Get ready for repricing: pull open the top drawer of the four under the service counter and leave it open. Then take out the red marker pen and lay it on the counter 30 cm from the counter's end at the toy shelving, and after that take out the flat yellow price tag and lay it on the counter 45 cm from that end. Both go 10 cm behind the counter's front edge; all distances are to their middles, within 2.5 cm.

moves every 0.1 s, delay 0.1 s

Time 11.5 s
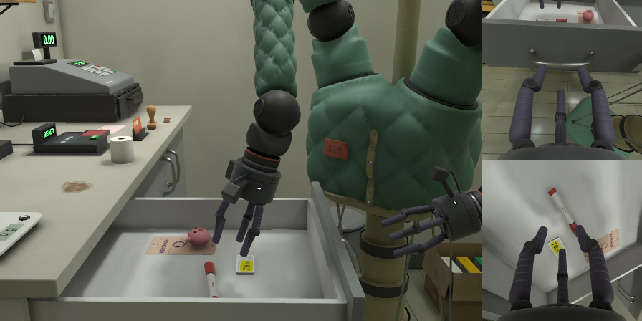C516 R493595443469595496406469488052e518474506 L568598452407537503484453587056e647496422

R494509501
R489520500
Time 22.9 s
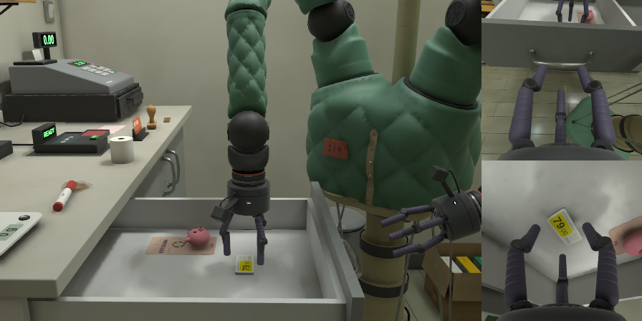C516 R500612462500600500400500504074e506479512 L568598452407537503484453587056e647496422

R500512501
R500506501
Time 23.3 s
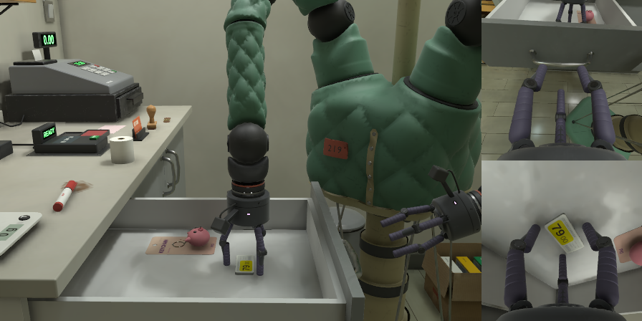C516 R500615461500600499400500504074e506482511 L569598452407537503484453587056e648496422

hold
R501499501500500500460
R500498501500500500460
R500498501500500500460
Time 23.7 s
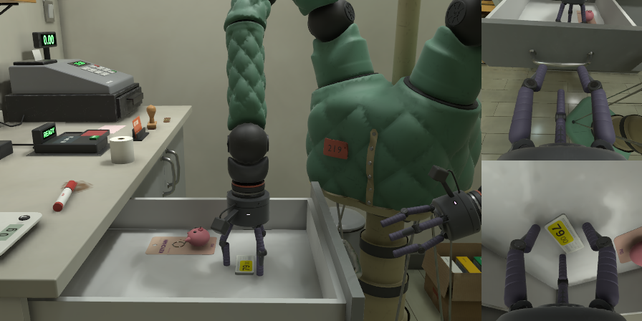C516 R500615461500600500400500504074e506482511 L569598452407537503484453587056e648496422

hold
R500499502500500500460
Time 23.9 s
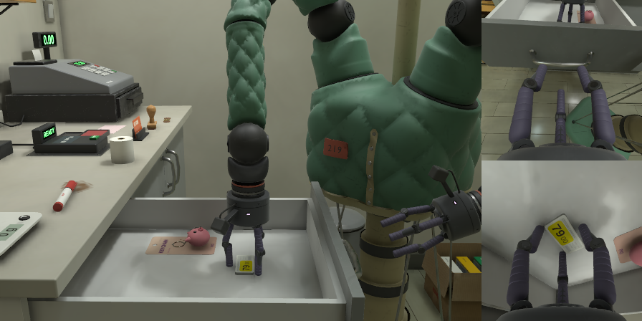C516 R500615461500600500400500504053e506482511 L569598452407537503484453587056e647496422

R500499501500500500490
R501494501500500500490
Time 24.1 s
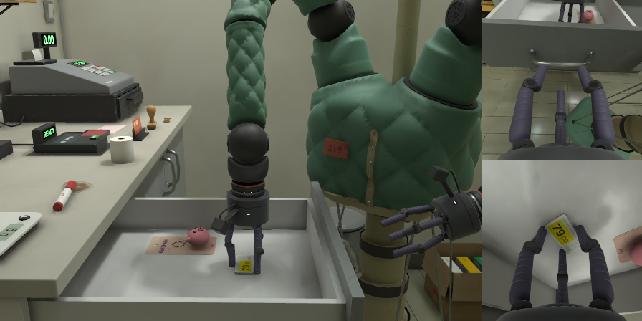C516 R500615461500600500400500504052e506482511 L569598452407537503484453587056e647496422

R502486501500500500490
R503474501
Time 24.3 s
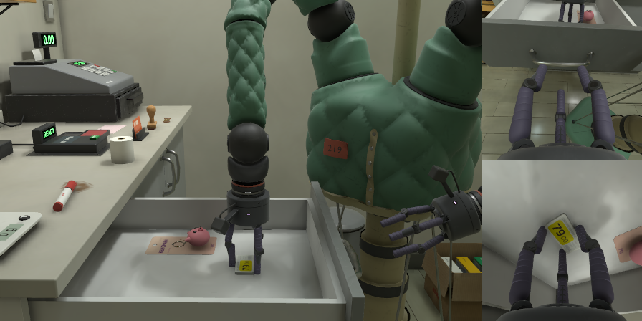C516 R500614461500600500400500504052e506481511 L568598452407537503484453587056e647496422

R504464501
R504459502
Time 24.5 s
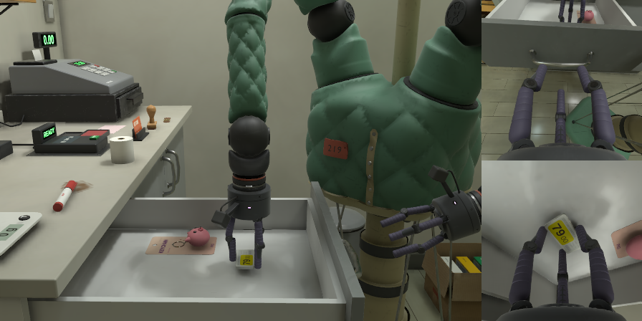C516 R501609461500600500400500504052e507476512 L568598452407537503485453587056e647496422

R503461502
R503467502
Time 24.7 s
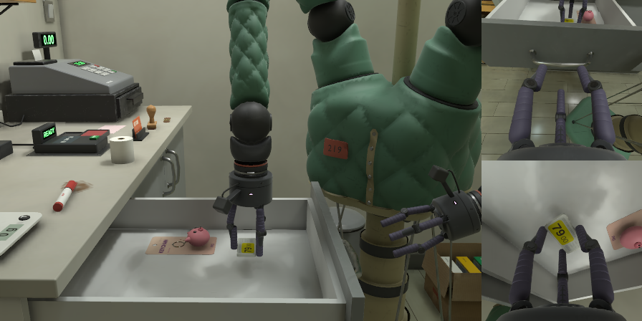C516 R502602461500600500400500504052e508471514 L569598452407537503485453587056e648496422

R502474501
R502482501
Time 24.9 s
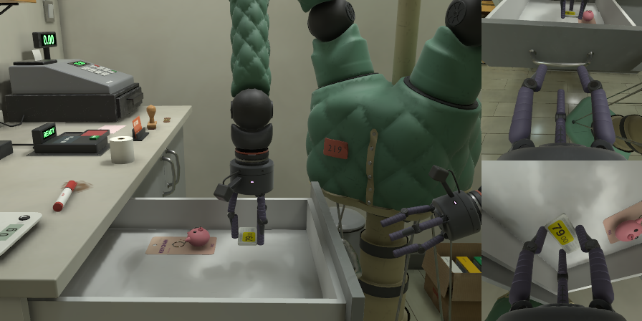C516 R502597462500600500400500504052e508467515 L569598452407537503484453587056e647496422

hold
hold
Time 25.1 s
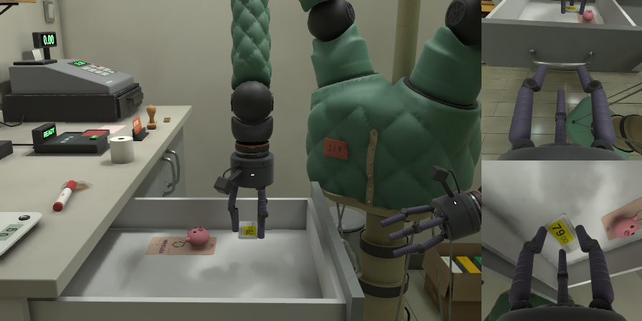C516 R502595461500600500400500504052e508465515 L569598452407537503484453587056e647496422

hold
hold
R489491506
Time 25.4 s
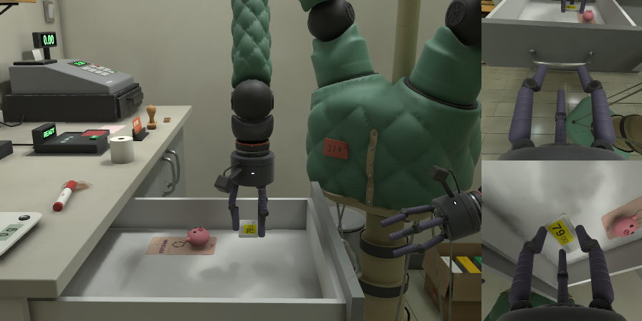C516 R502595461500600500400500504052e509465515 L568598452407537503484453587056e647496422

R478483512
R463473519e486484524
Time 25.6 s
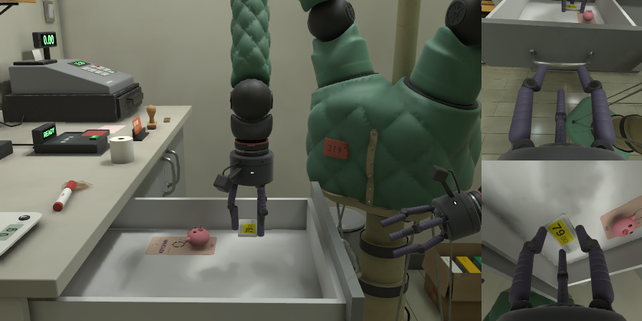C516 R500593463500600500400500504052e507464517 L569598452407537503484453587056e647496422

R454467525
R447462527
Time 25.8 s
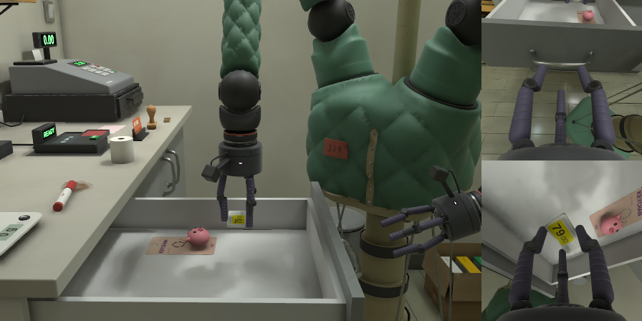C516 R493588466500600499400500504052e505460522 L568598452407537503484453587056e647496422

R445460528
R443461528
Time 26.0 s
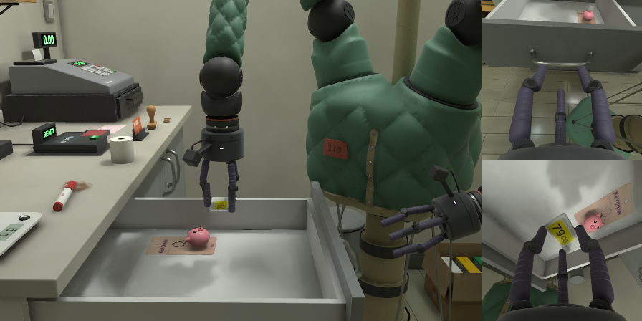C516 R484582471500600499400500504052e502456527 L568598452407537503484453587056e648496422

R443463529
R440469530
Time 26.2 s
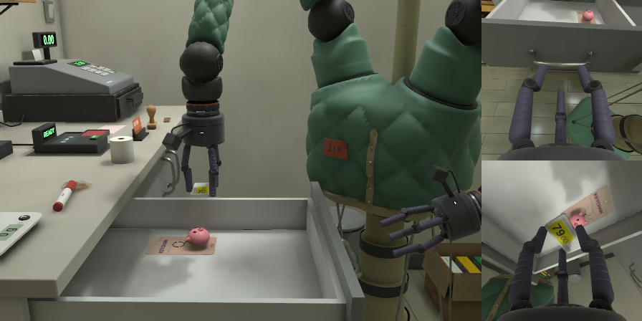C516 R474576475500600499400500504052e499453533 L569598452407537503484453587056e648496422

R439476532
R436485532
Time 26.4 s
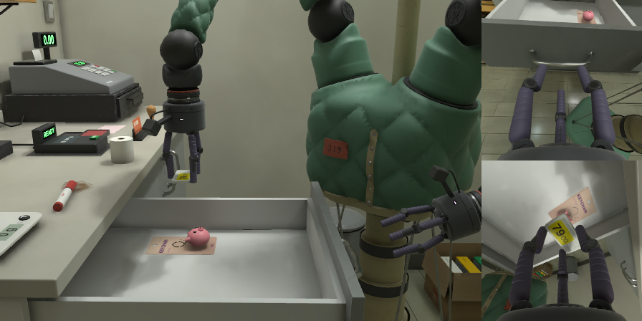C516 R464572480500600500400500504052e496451537 L569598452407537503484453587056e648496422

R435492533
R434497533
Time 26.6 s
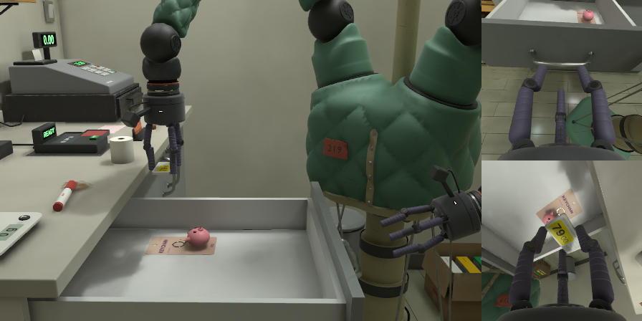C516 R453570486501600500400501504052e492452540 L569598452407537503484453587056e648496422

R434500533
R434501533
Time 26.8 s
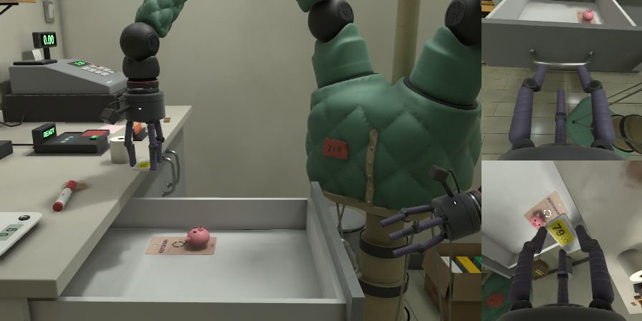C516 R442570491501600500400501504052e488454543 L568598452407537503484453587056e648496422

R435502533
R439503531
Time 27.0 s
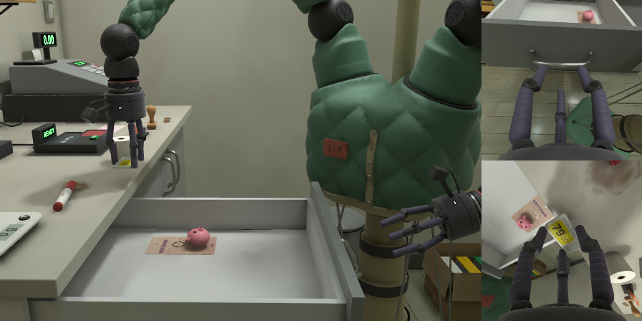C516 R431571497501600500400501504052e483458545 L568598452407537503484453587056e648496422

R446505528
R458511521e485530503
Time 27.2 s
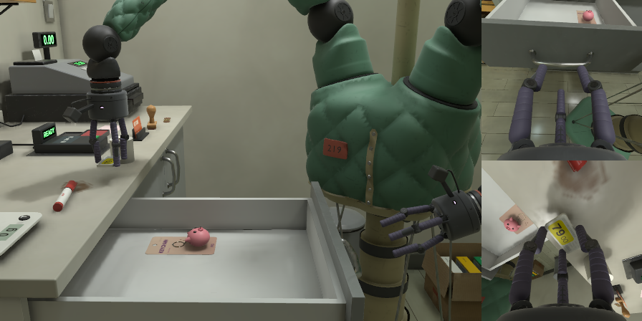C516 R422571502501600500400501504052e479462546 L568598452407537503484453587056e648496422

R471518515e488530500
R484522509
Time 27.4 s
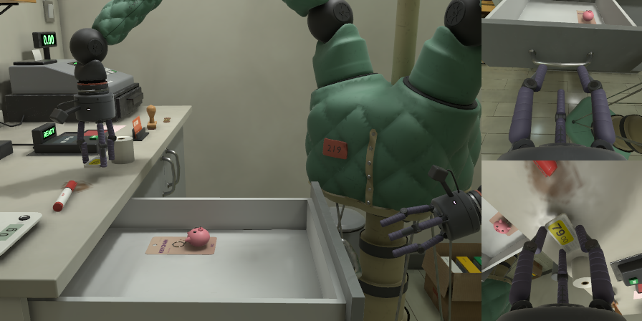C516 R416574505501600500400501504052e477467546 L568598452407537503484453587056e648496422

R493521504
R498514502
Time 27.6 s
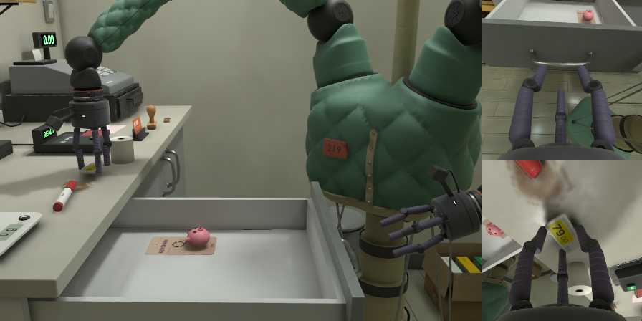C516 R414578506501600500400501504052e476470546 L568598452407537503484453587056e648496422

hold
hold
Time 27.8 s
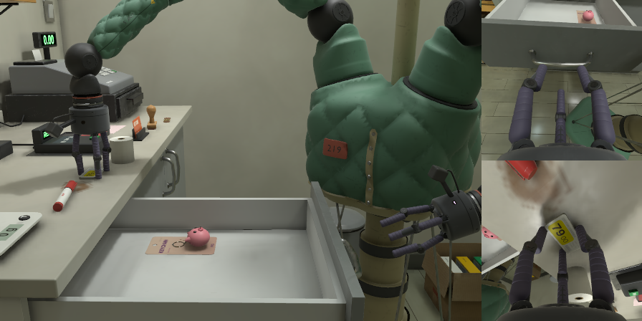C516 R414580506500600500400500504052e476471546 L568598452407537503484453587056e648496422

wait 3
R500499500500500500516
hold
hold
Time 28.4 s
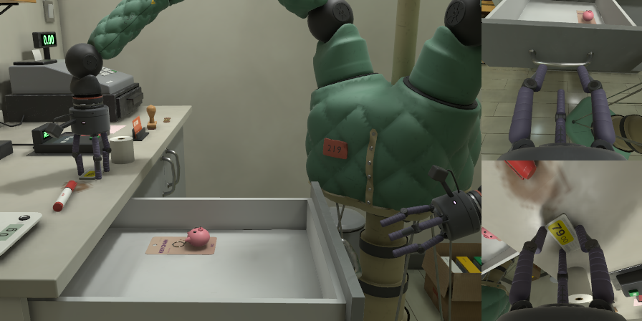C516 R414580506500600500400500504052e475471546 L568598452407537503484453587056e648496422

R501499501
hold
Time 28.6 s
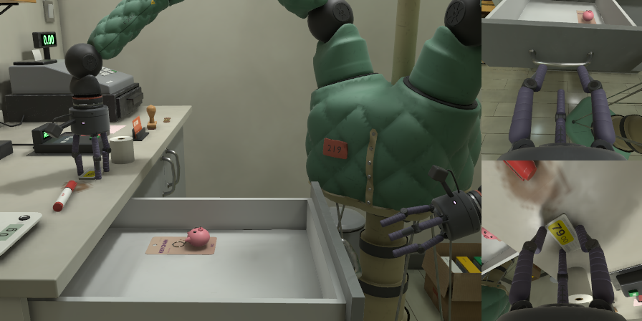C516 R414580506500600500400500504064e475472546 L568598452407537503484453587056e648496422

hold
R501496501
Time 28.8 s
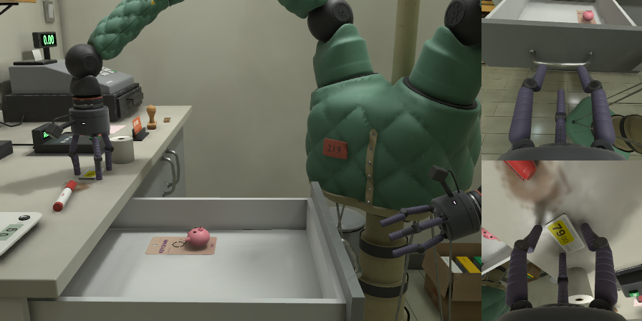C516 R414580506500600500400500504068e475471546 L568598452407537503484453587056e648496422

R501487501
R501474501499500501534
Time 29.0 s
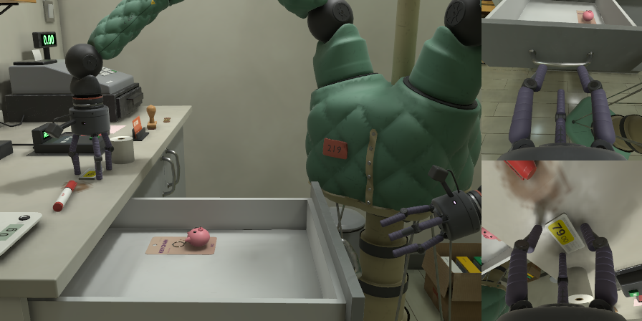C516 R414580506500600500400500504069e476471546 L568598452407537503484453587056e648496422

R504459503498500503500
R509448505497500506500
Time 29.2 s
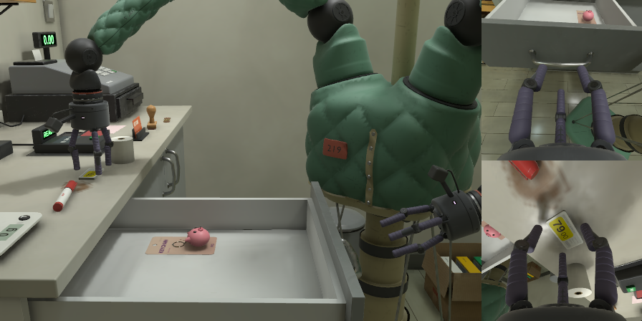C516 R414574506499600499400499504069e477466547 L568598452407537503484453587056e648496422

R516445508495500511500e526444523
R520446509493500515500e534439529
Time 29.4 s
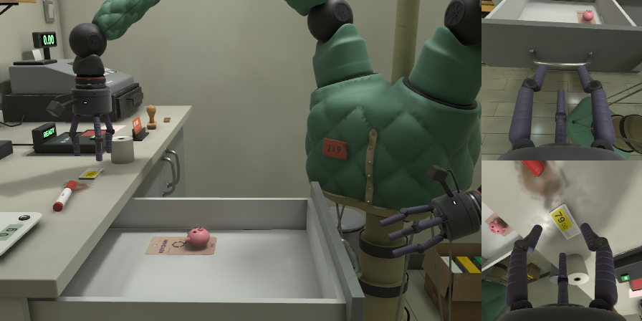C516 R416565507494600497400494504078e481457551 L568598452407537503484453587056e648496422

R522452510493500517500
R521459509493500515500
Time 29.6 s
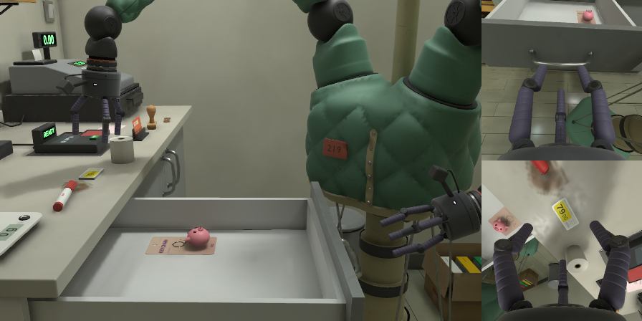C516 R419557508484598493401484504102e488447556 L568598452407537503485453587056e648496422

R516469508494500512500
R512477505496500508500
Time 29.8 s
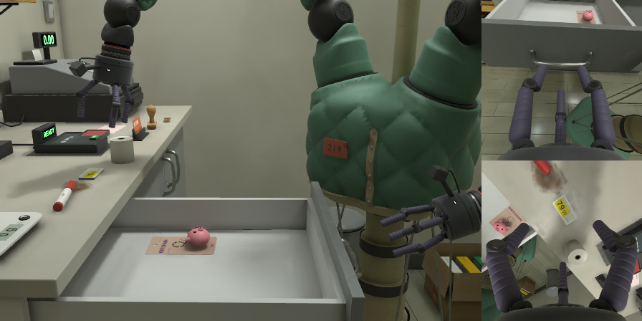C516 R423551510476596489403476505102e493441560 L569598452407537503484453587056e648496422

R507486504498500505500
hold
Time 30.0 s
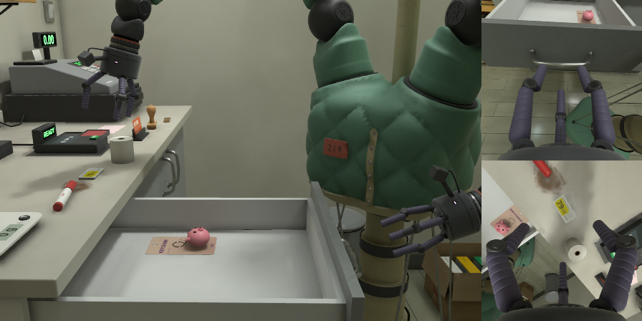C516 R424548510472595488404473506102e496439562 L568598452407537503484453587056e647496422

hold
R500499501
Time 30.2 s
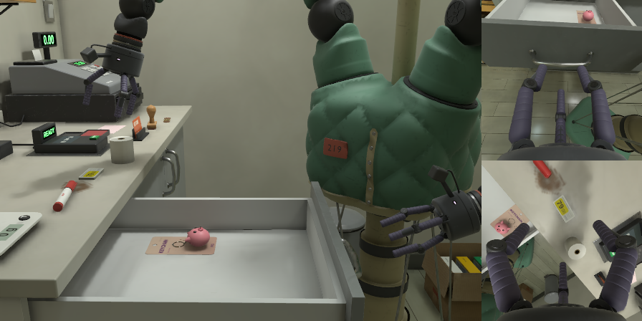C516 R424548510471595488404472506102e497438562 L568598452407537503484453587056e647496422

hold
hold
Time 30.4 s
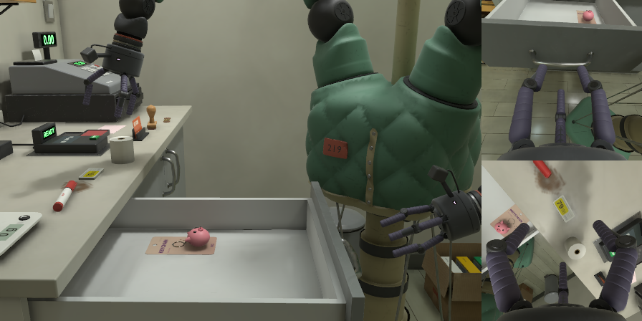C516 R424548510472595488404472506102e497438562 L568598452407537503484453587056e647496422

hold
hold
